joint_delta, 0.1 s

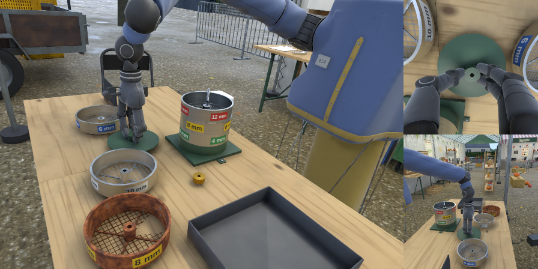R joints 113 20 -125 87 -65 24 -123, 869 -117 39, -1 0 -100, 14 -99 -1, 22, tips 0 -23 175, 15 21 177, -15 23 177. Torso joints 509. Camera 1049 622 445, -45 -76 -46, -88 46 9

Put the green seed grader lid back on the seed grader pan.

R524501506502483521487485t500525489i500481493m500479492
